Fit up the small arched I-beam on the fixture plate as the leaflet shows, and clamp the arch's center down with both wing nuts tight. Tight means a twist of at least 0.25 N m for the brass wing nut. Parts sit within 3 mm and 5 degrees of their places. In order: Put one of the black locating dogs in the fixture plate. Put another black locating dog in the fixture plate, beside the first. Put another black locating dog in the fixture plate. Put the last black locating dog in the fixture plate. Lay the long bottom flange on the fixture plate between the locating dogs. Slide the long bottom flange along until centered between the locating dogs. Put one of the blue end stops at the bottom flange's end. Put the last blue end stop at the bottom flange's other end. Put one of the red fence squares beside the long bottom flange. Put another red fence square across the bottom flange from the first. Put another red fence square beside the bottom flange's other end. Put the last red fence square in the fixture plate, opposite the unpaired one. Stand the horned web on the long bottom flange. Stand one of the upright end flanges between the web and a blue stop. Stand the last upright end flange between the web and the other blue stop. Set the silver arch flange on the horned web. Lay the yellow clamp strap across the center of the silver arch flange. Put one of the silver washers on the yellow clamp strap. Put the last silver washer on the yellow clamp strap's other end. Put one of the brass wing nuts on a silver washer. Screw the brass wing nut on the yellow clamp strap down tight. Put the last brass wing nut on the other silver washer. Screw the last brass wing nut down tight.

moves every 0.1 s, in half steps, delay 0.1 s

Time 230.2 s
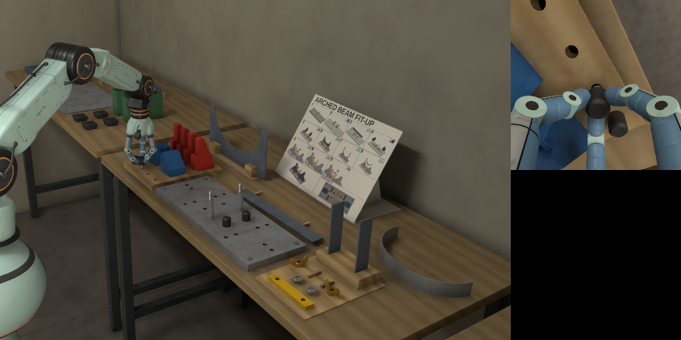C523 R411686724500600499411500545017t500485646i516509646m486509645e380590651

R539454432500524502500t500529481i465479470m535480471
R556458419500522502500t500530480i463478468m536479469
R568466415500520500500m536480469
R577476419498518500500i463479468
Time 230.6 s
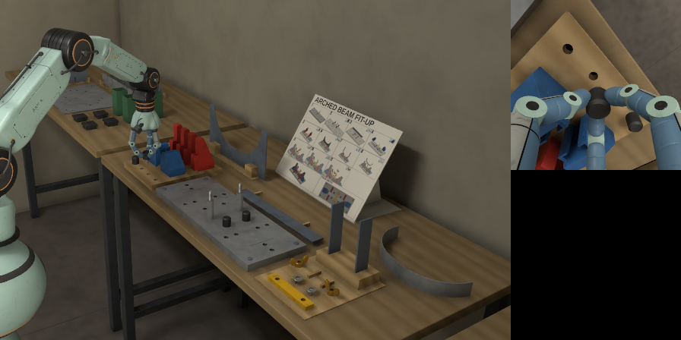C523 R419677712499600500420499560016t500486646i516509646m486509645e382579642

R586482424498518500500
R593490428498518500500
R597494432500518498500
R596502436500518498500
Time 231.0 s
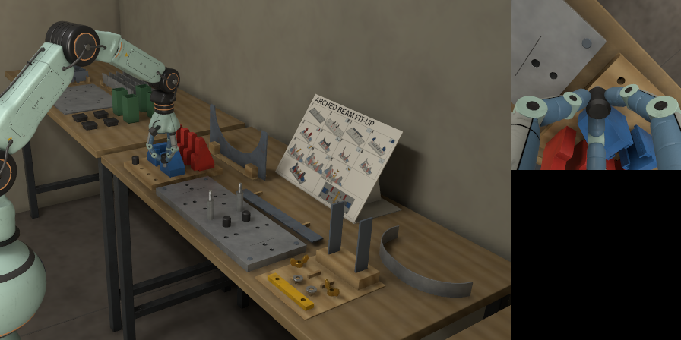C523 R437673694499600500429499570016t500486646i515510646m486509645e389574632

R598506436500520498500
R596512438500520500500
R598516437500520500500
R595522438500520498500
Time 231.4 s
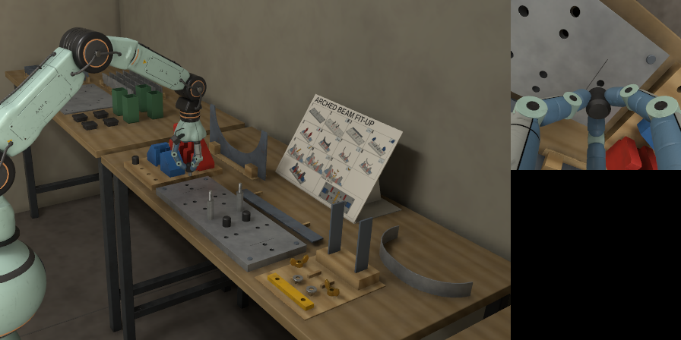C523 R458674680499600501440499580016t500486646i515510646m486509645e399577627

R589528441500522498500
R576534448500524498500
R558534459500524498500
R534528476500522498500
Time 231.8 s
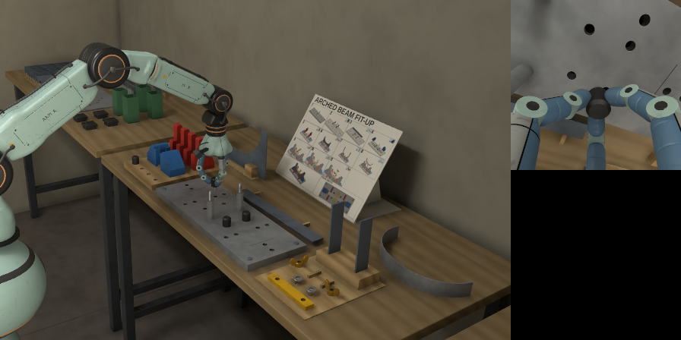C523 R477680667499600501454499589016t500486646i515510646m486509645e410585623

R516520489500518500500
R507510495500510500500
hold
R500500500500500498500
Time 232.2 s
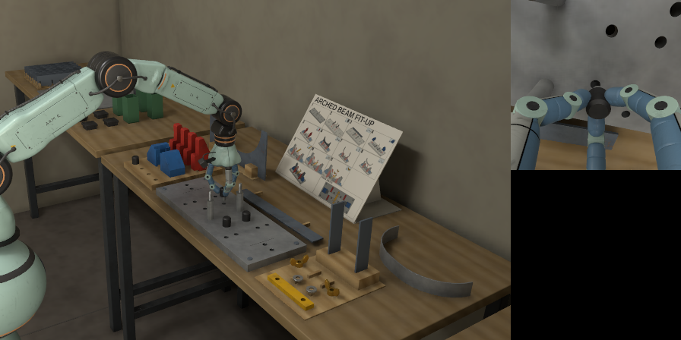C523 R482685664500600501466499594016t500486646i515510646m486509645e414589622

hold
hold
R499506496504500501500
R501514494507500503500i463479468m536481469
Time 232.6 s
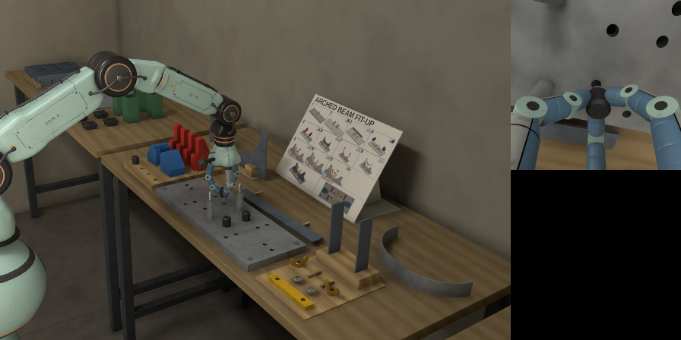C523 R482685664500600500466500594016t500486646i515510646m486509645e413589622

R501520496505500503500
R500522500
R500522500
R500520500
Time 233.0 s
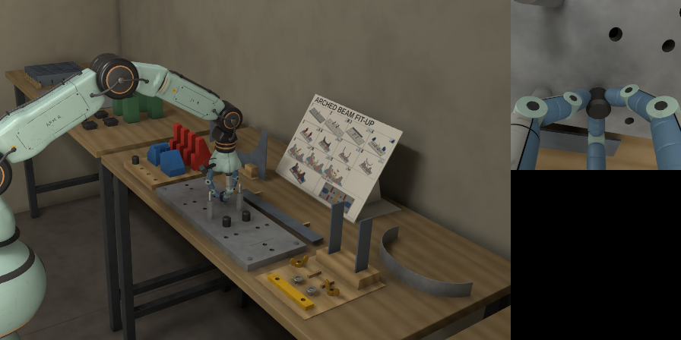C523 R482689663499600504466496594016t500486646i515510646m486509645e415590621

hold
R498504500
hold
hold
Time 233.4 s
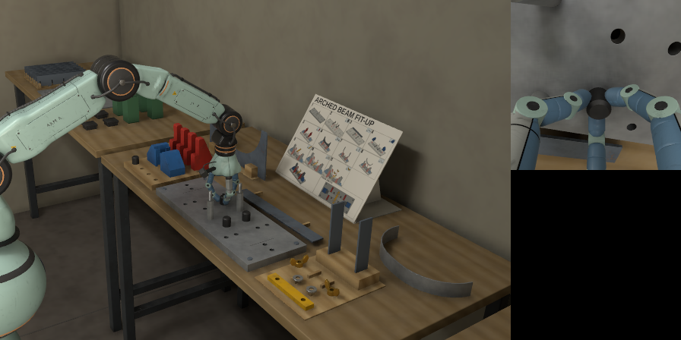C523 R482691663499600504466496594016t500487645i515510646m486509645e415591622

R500502500t500516492i478488487m521489488
R500498500t500501500i499500500m501500500
R500488500t500498500i502501500m498501500
R498476502t500496500i503502500m497502500
R493460505500498500500t500488499i508504499m492505499
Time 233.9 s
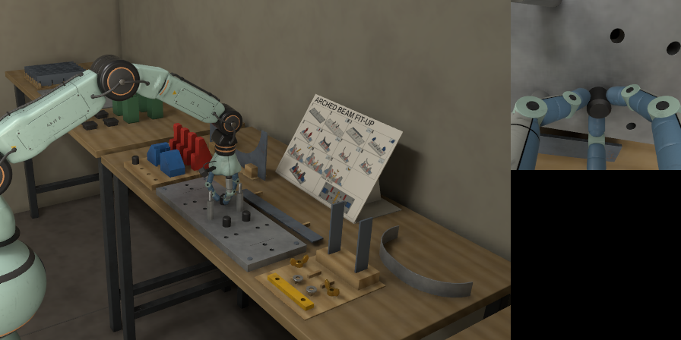C523 R482690663499600504466496594021t500485646i517511647m484510646e415591621

R482452511500496500500t500484500i512506500m488506500
R460454526500492500500t500489500i508503500m492504500
R438462542498488500500t500495501i503501501m496502501
R420472553498484500500
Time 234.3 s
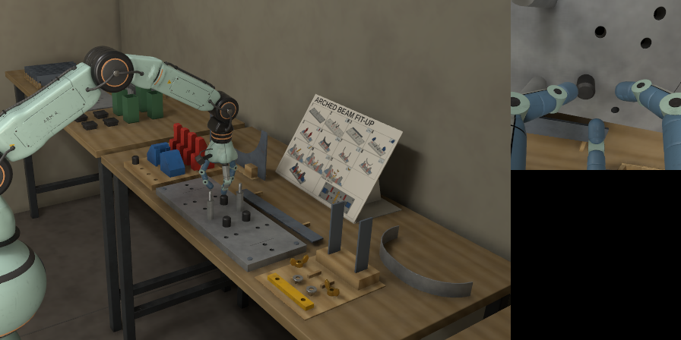C523 R478681666499600504463496593045t500470646i527516646m474515646e411585621

R407480559498482500500
R402484563498480500500
R404486562498480500500
R404488564498480500500
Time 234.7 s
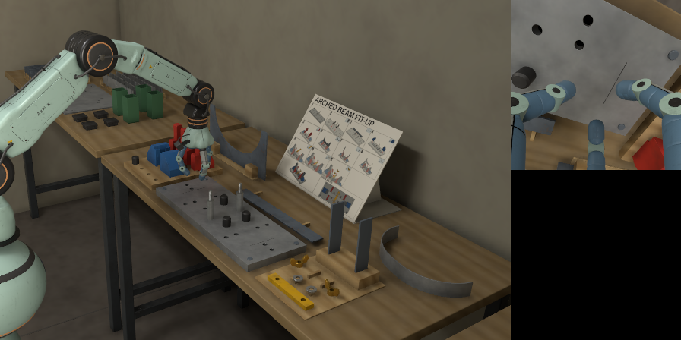C523 R459676679499600502451498587046t500469647i527515647m473516647e400577626

R406488564498480500500
R404488566500480502500
R407488568500480502500
R410490573498482500500
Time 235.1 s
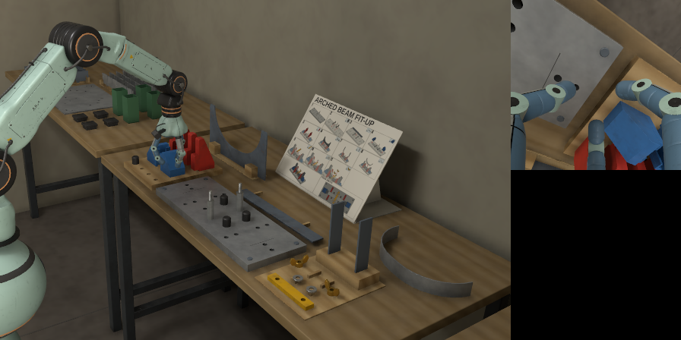C523 R438673693499600501438499579045t500469647i526515647m473516647e389573631

R415496578498484500500
R420502586500486500500
R425506591500486500500
R434514593500490500500
